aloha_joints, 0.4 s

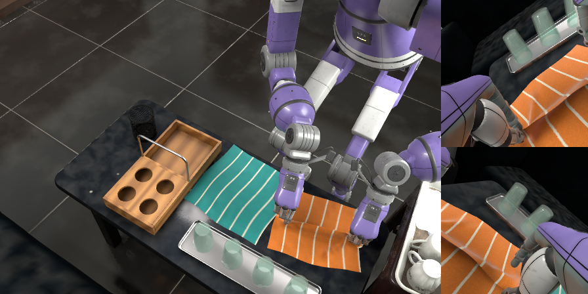R joints 35 4 -45 100 -17 -62 31, 402 56 485, 0 0 -100, 95 32 0, 21, tips 14 22 124, 17 72 127, 6 44 74, -10 40 65. L joints 20 46 -35 117 -13 -57 71, 357 229 475, 0 0 -100, -98 -18 0, 0, tips 14 -38 125, 17 -51 125, 6 -45 63, -10 -43 56. Torso joints 231. Base. Camera 958 252 1485, -49 -38 -79, -61 79 0
[0.345, 0.811, -0.607, 2.045, -0.219, -0.989, 1.245, 0.00, 0.014, -0.038, 0.125, 0.017, -0.051, 0.125, 0.006, -0.045, 0.063, -0.010, -0.043, 0.056, 0.603, 0.077, -0.783, 1.747, -0.299, -1.078, 0.532, 0.22, 0.014, 0.022, 0.124, 0.017, 0.072, 0.127, 0.006, 0.044, 0.074, -0.010, 0.040, 0.065, 0.231, 0.000, 0.000, 0.000]

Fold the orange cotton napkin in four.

[0.349, 0.797, -0.612, 2.015, -0.232, -0.968, 1.249, 0.00, 0.017, -0.055, 0.118, 0.020, -0.032, 0.117, 0.006, -0.044, 0.063, -0.011, -0.043, 0.056, 0.639, 0.112, -0.831, 1.738, -0.285, -1.083, 0.592, 0.23, 0.015, 0.021, 0.124, 0.015, 0.072, 0.126, 0.006, 0.044, 0.074, -0.010, 0.041, 0.065, 0.231, 0.000, 0.000, 0.000]
